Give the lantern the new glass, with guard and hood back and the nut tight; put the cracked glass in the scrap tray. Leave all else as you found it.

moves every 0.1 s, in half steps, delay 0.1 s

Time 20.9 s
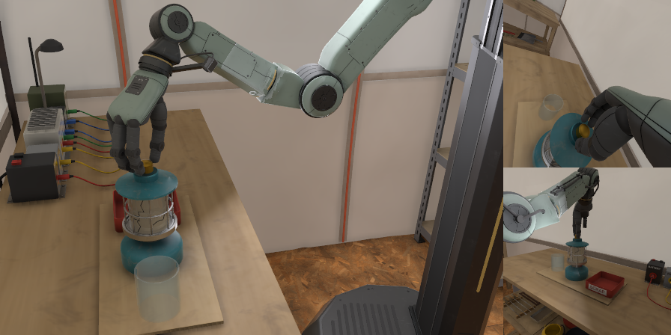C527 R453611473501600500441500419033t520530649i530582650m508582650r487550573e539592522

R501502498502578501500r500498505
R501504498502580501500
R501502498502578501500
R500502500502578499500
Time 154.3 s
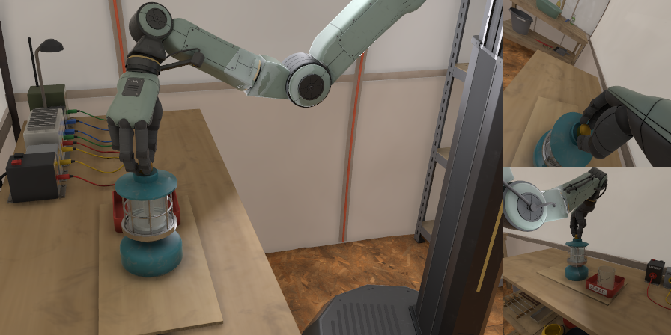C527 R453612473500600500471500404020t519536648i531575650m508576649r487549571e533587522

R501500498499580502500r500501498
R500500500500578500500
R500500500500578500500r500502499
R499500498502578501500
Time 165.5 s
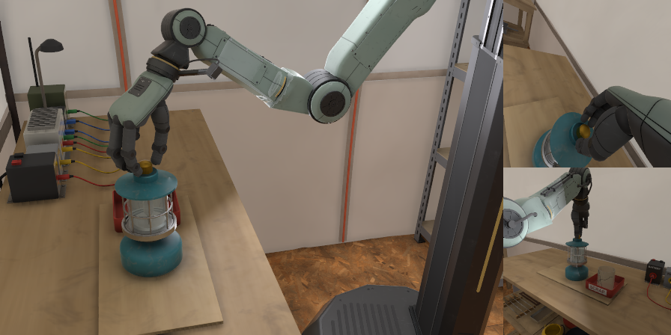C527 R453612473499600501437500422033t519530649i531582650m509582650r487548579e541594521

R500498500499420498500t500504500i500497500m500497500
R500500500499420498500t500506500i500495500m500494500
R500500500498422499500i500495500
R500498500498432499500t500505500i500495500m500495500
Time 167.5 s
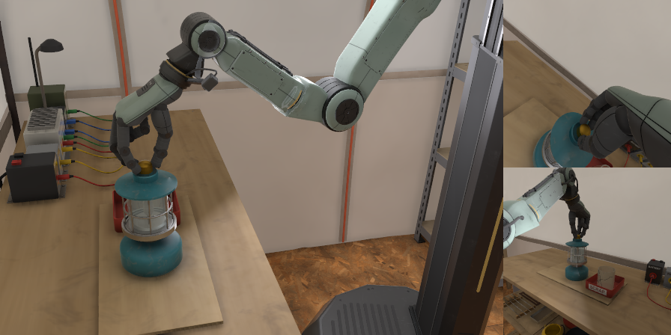C527 R453612473500600500404500472019t517536649i531574650m508575650r487550568e549597516

hold
hold
Rt506518495i499492497m500492497r500500501
Rt507529489i498487495m499487494r500500502
R498498499500514500500t508535486i497484494m499484493r500500501
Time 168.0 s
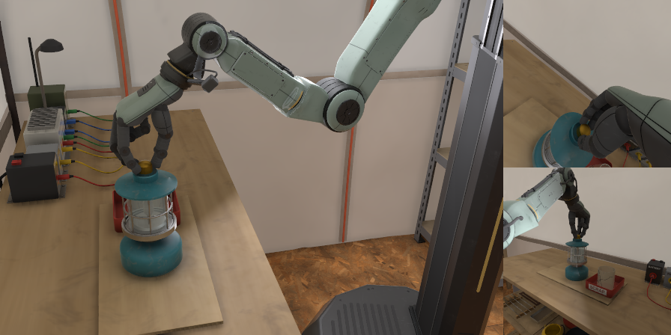C527 R453612473499600500404500472018t517537648i531574650m508574649r487551568e549597516

R498498499500540500500t508535486i497484494
R500500500500560500500r500500499
R500500500500566500500i497483494
R500500500501566498500
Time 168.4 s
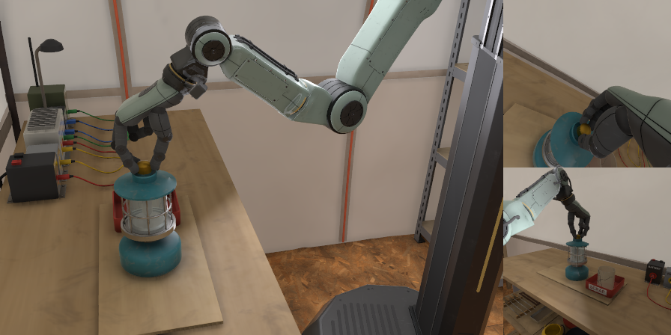C527 R453612473500600500400500505016t517538648i531574650m507574649r487551568e550597512

R502502501501566498500
R501502502502554501500
R501502502502528501500
Rt512533487m500484493
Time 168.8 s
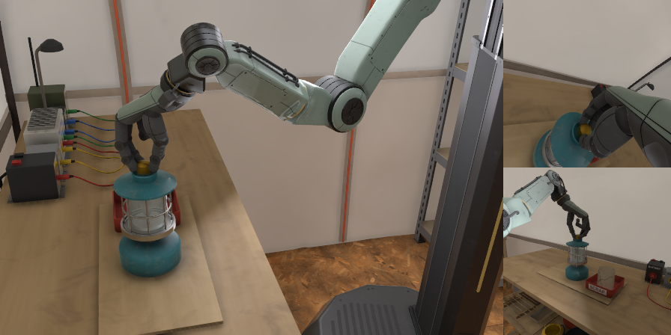C527 R453612472499600500411499546015t515539648i531573649m507574649r487551568e548593505

hold
hold
hold
R502502501501528498500
R502500501499550498500t513533487i496483494m499483492
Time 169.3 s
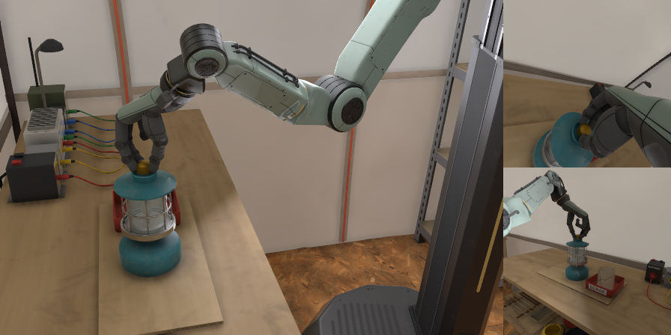C527 R453612473499600500412499547016t515539648i532573649m508574649r487551568e547592504

R502500501501536498500
R502502501501514498500
R502500501t514533487
hold
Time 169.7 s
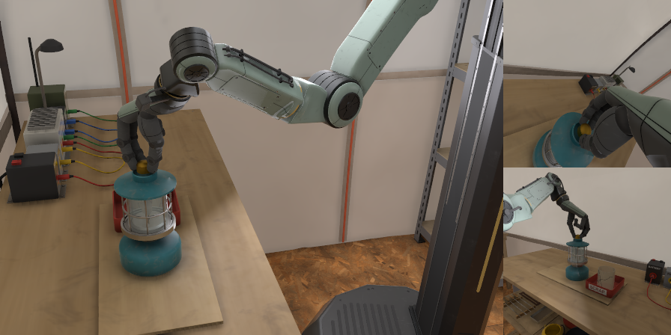C527 R452612473499600500425499567016t515539648i532573649m508574649r487551568e544589500

hold
Rt512526491i497487495m499487494
Rt504509498i499496499m500495498
Rt500499500i500501500m501500500
Rm500501500
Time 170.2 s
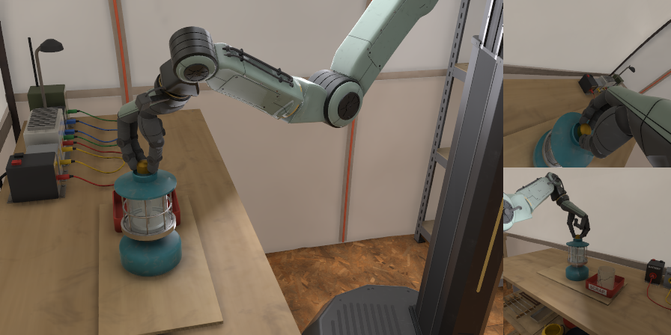C527 R453612473500600500425500567017t515538648i532573650m509575650r487551568e544588500

Rt501499500
Ri499500500
Rt501497500i499503500m500502500
Rt502493500i499507500m500506500r500499503
Rt503490500i499511499m500511499r500498507
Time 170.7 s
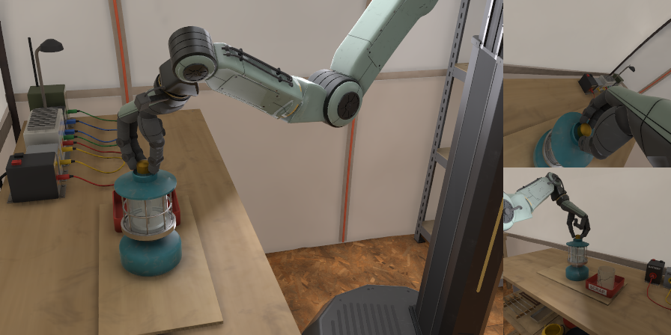C527 R453612473500600500426500567024t516535648i532577650m508578650r487551568e544588500

R500500500t503491501i499512500m500510500r500497508
Ri500506500m500505500r500499507
Rr500500505
R500496500i500499500m500499500r500500503
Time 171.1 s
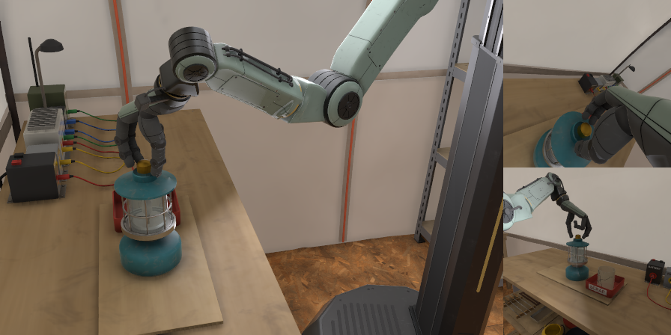C527 R453613473500600500426500567045t519525649i531589650m508589650r487549577e544588500

R500482500
R500464500500498500500t501499499i500501500m500501500
R504448501500488500500t501495499i500505500m500505500
R509438504500478500500t500492500i500508500m500508500
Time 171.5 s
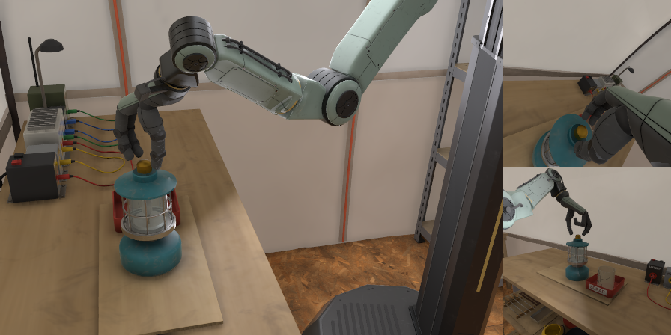C527 R453607473500600500424500566046t519524649i531589650m508589650r487548579e543587500

R519444507500472500500t500490500i500510500m500510500
R527454509500468500500t500489500i500510500m500510500
R534464513500468500500
R540472514500468500500
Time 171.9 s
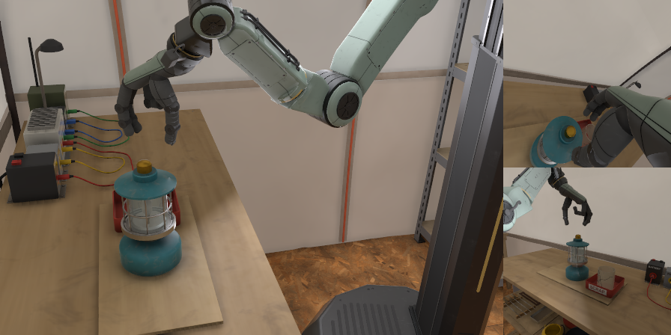C527 R458595474499600500412500547070t519512648i531601650m509601650r487548579e544589501

R544476515501470498500
R542478515501472498500
R534482513500478500500
R523488508500484500500
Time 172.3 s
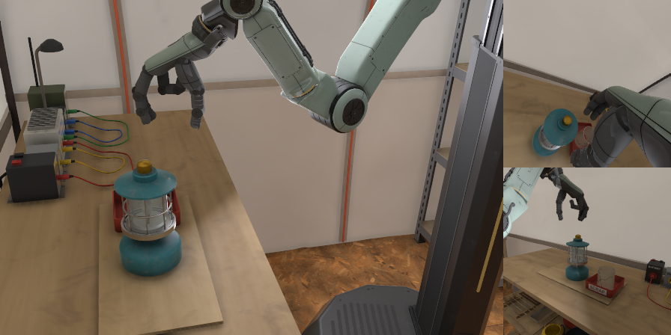C527 R467590478499600500403499526074t519509648i531603650m509603650r487548579e548594506

R512494503501492498500
hold
hold
hold
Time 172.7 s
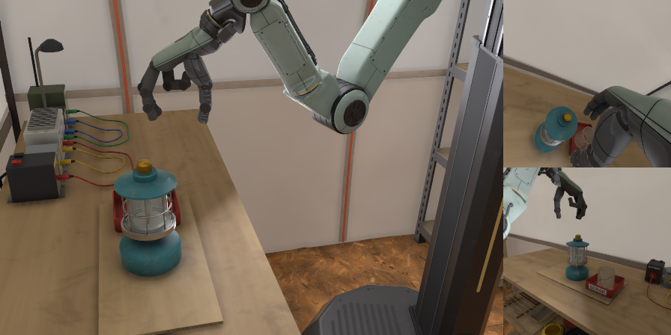C527 R469589478500600500402500521074t519509648i531603650m509603650r487548579e549595507

hold
hold
hold
hold
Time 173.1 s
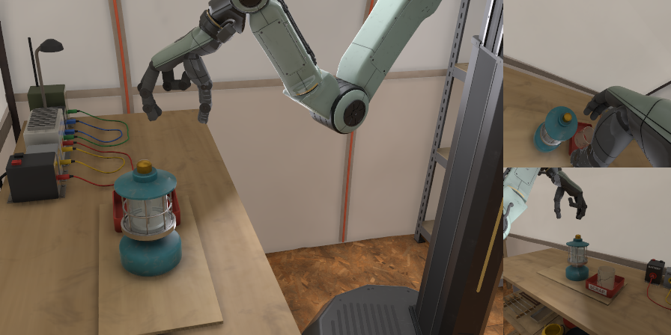C527 R469589478500600500402500521074t519509648i531603650m509603650r487548579e549595507

hold
hold
hold
hold
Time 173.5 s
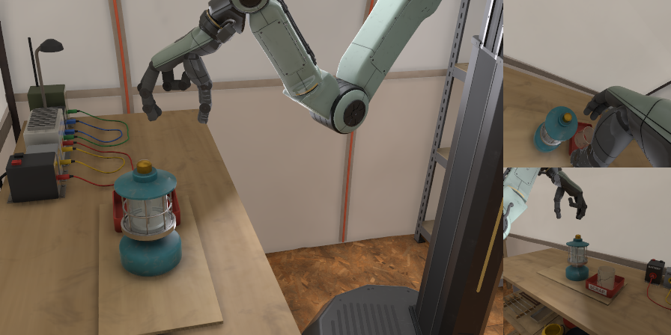C527 R469589478500600500402500521074t519509648i531603650m509603650r487548579e549595507

done
